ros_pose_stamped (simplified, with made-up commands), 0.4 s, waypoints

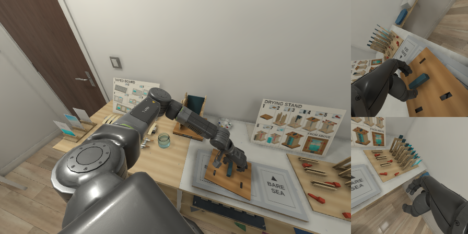R 417 -311 265, 0 0 -100, 83 -56 0, 34, tips 14 22 125, 23 71 125, 6 71 126, -10 40 66, -21 39 60. L 458 60 85, 19 7 -98, -32 95 0, 49, tips 15 -15 124, 23 -79 125, 7 -79 126, -10 -40 66, -22 -39 60. Base. Head 46 42. Camera 50 59 675, 52 53 -67, 72 -70 0
right_pose: {position: {x: 0.4166, y: -0.3110, z: 0.2650}, orientation: {x: -0.882, y: -0.471, z: -0.002, w: 0.001}}
right_gripper: {position: 0.0339}
right_thumb: {thumb_x: 0.0145, thumb_y: 0.0223, thumb_z: 0.1245}
right_index: {index_x: 0.0235, index_y: 0.0712, index_z: 0.1254}
right_middle: {middle_x: 0.0061, middle_y: 0.0712, middle_z: 0.1256}
right_ring: {ring_x: -0.0101, ring_y: 0.0401, ring_z: 0.0658}
right_little: {little_x: -0.0211, little_y: 0.0388, little_z: 0.0598}
left_pose: {position: {x: 0.4584, y: 0.0598, z: 0.0847}, orientation: {x: -0.161, y: 0.981, z: 0.017, w: 0.102}}
left_gripper: {position: 0.0490}
left_thumb: {thumb_x: 0.0150, thumb_y: -0.0148, thumb_z: 0.1245}
left_index: {index_x: 0.0234, index_y: -0.0787, index_z: 0.1253}
left_middle: {middle_x: 0.0066, middle_y: -0.0790, middle_z: 0.1257}
left_ring: {ring_x: -0.0096, ring_y: -0.0398, ring_z: 0.0656}
left_little: {little_x: -0.0215, little_y: -0.0391, little_z: 0.0598}
base: {forward: 0.0000, left: 0.0000, turn_left: 0.000}
head: {pan: 0.798, tilt: 0.728}

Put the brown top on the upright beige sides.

right_pose: {position: {x: 0.4166, y: -0.3109, z: 0.2649}, orientation: {x: -0.884, y: -0.468, z: -0.003, w: 0.000}}
right_gripper: {position: 0.0342}
right_thumb: {thumb_x: 0.0146, thumb_y: 0.0223, thumb_z: 0.1246}
right_index: {index_x: 0.0234, index_y: 0.0711, index_z: 0.1254}
right_middle: {middle_x: 0.0056, middle_y: 0.0716, middle_z: 0.1256}
right_ring: {ring_x: -0.0101, ring_y: 0.0402, ring_z: 0.0655}
right_little: {little_x: -0.0217, little_y: 0.0397, little_z: 0.0587}
left_pose: {position: {x: 0.4580, y: 0.0591, z: 0.0549}, orientation: {x: -0.161, y: 0.982, z: 0.017, w: 0.102}}
left_gripper: {position: 0.0321}
left_thumb: {thumb_x: 0.0150, thumb_y: -0.0238, thumb_z: 0.1245}
left_index: {index_x: 0.0234, index_y: -0.0700, index_z: 0.1253}
left_middle: {middle_x: 0.0066, middle_y: -0.0684, middle_z: 0.1257}
left_ring: {ring_x: -0.0096, ring_y: -0.0407, ring_z: 0.0648}
left_little: {little_x: -0.0212, little_y: -0.0395, little_z: 0.0593}
base: {forward: -0.0005, left: 0.0006, turn_left: 0.001}
head: {pan: 0.795, tilt: 0.728}
